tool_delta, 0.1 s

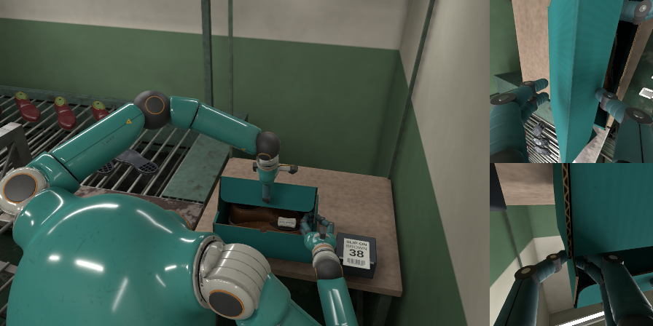R 225 853 1004, -2 6 100, -100 0 -2, 3, tips 0 -12 145, 12 8 146, -12 8 146. L 83 766 1046, 8 89 46, -14 47 -87, 70, tips 0 45 146, 12 -43 147, -12 -43 146. Base. Camera 1756, 1 55 84, 100 -1 0

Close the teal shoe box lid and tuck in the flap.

R500502487500500500505t500497500i500502500m500503500 L499499502501500500501t500499501i500500500m500500500 B500500500
